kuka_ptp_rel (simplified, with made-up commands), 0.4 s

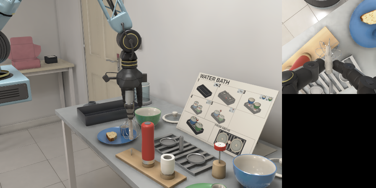R joints 35 29 7 127 -8 24 -75, 507 -238 190, 0 0 -100, 58 81 0, 11, tips 0 -19 176, 30 104 172, 0 15 178, -30 103 172. Torso joints 664. Camera -15 -1131 571, 52 81 -29, 84 -54 -2

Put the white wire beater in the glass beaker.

PTP_REL {A1 -9.44, A2 -1.15, A3 0.67, A4 -3.18, A5 0.63, A6 4.05, A7 8.84}
GRIP(0.0)
SET_index({index_x 0.0, index_y -2.5, index_z 1.1})
SET_ring({ring_x 0.0, ring_y -1.0, ring_z 0.2})
